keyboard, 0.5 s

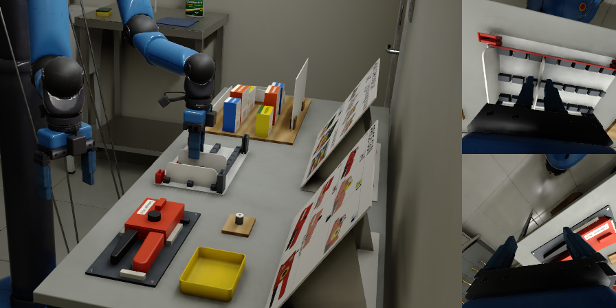R -295 558 1157, 0 100 -1, 65 0 76, 94. L -54 626 1539, 0 100 0, 23 0 97, 24. Base. Camera 683, 2 38 93, 100 -6 0

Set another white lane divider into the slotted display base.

L> d19 r68 w66
